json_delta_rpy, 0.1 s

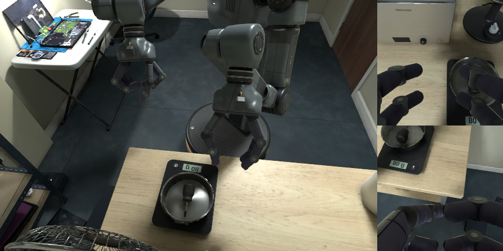R 623 162 1063, 30 45 -84, 83 -56 0, 0, tips 0 0 176, 22 14 130, -22 14 130, -22 -13 130. L 574 509 1086, 46 43 -78, 69 -73 0, 49, tips 22 34 176, 22 -34 176, -22 -34 176, -22 34 176. Camera 832 707 1586, -37 -53 -77, -79 61 -3

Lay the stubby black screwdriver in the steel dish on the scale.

{"done": true}
